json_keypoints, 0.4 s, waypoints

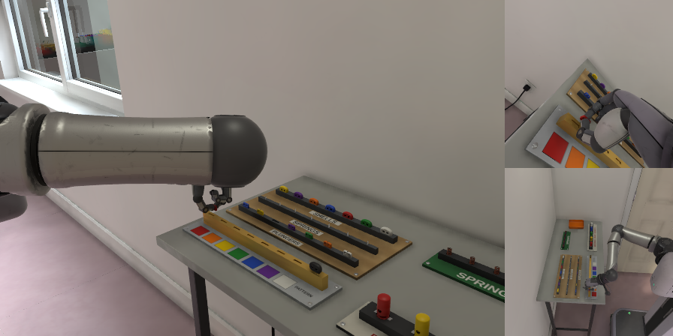R 461 -6 821, 10 0 -100, 99 -4 10, 0, tips 15 31 90, 16 44 92, 6 37 56, -8 35 51. Base. Camera 8 -771 1265, 54 75 -38, 80 -60 -5
{"arm": {"points": [449.4, -6.2, 940.1, 451.3, -5.4, 819.7, 471.2, -6.2, 821.7], "thumb": [14.7, 31.0, 90.4], "index": [15.8, 43.8, 91.6], "middle": [5.6, 36.8, 56.3], "ring": [-8.4, 34.7, 50.7]}, "base": [0.0, 0.0, 0.000]}

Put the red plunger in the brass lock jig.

{"arm": {"points": [444.7, -1.9, 933.8, 446.5, -1.0, 813.4, 466.3, -1.9, 815.3], "thumb": [14.3, 33.0, 88.8], "index": [15.8, 41.2, 90.2], "middle": [5.5, 36.9, 56.2], "ring": [-8.4, 34.8, 50.6]}, "base": [-0.1, -0.1, 0.000]}
